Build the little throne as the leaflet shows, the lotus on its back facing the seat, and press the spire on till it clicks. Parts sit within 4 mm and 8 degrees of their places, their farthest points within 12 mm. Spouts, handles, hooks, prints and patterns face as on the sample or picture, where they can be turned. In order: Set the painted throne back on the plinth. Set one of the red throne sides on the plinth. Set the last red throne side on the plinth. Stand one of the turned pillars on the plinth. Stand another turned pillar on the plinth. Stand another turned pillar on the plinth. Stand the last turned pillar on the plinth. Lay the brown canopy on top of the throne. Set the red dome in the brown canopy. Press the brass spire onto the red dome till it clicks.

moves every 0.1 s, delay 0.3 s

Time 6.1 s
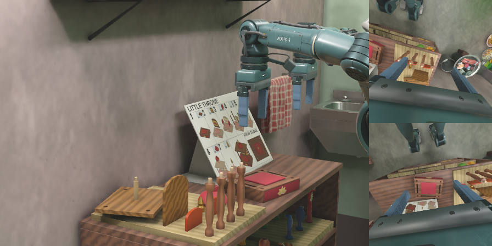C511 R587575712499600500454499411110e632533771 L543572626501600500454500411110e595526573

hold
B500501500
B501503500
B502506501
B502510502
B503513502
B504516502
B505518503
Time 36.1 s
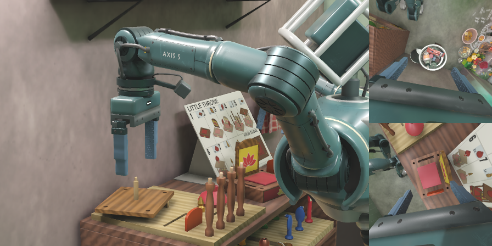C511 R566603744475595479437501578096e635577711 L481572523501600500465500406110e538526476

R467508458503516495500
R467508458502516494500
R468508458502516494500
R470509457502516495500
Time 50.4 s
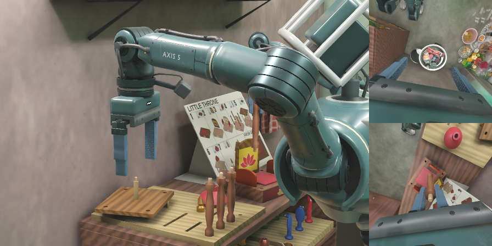C511 R556582732498600499400498492023e621559714 L481572523501600500465500406110e538526476

R511487548501500499500
R508502538
R505518525
R503527516
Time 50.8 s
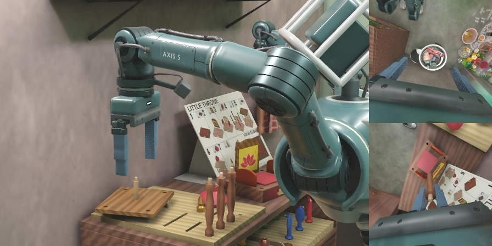C511 R562574753498600498400498492023e615551713 L481572523501600500465500406110e538526476

R502529509
R501530505
R500530503
R500531502
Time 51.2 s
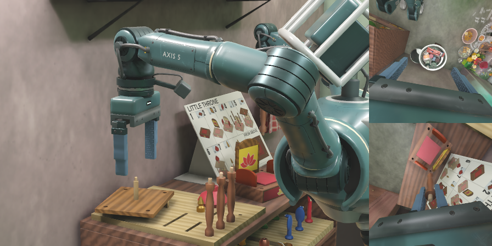C511 R565582763499600499400499492023e615554713 L481572523501600500465500406110e538526476

R500530501
R501530501
R500529500
R500525500
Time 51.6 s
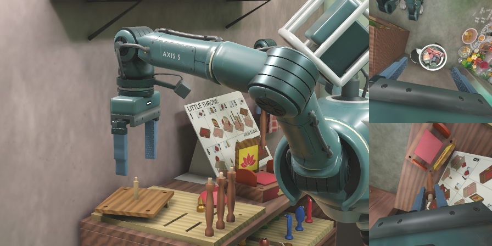C511 R565595764499600499400499492023e618560714 L481572523501600500465500406110e538526476

R500518500
R500510500
hold
hold
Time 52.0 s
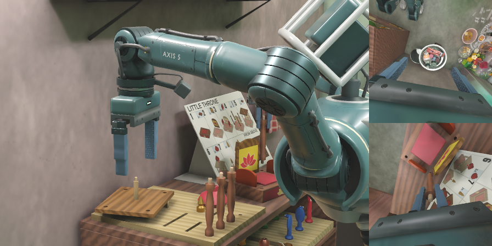C511 R565606765499600499400499492023e620564715 L481572523501600500465500406110e538526476

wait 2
R500503500
R501506499500500501500
R501508499
R500507500e502508501
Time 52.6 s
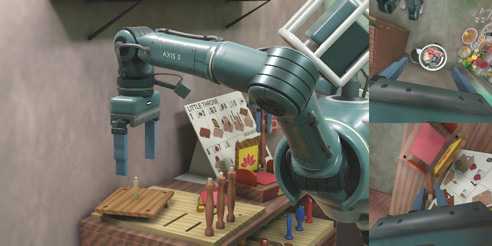C511 R565607765499600500400499492023e620565715 L481572523501600500465500406110e538526476

R499509500e499505501
R500511500
R500511500
R501513500
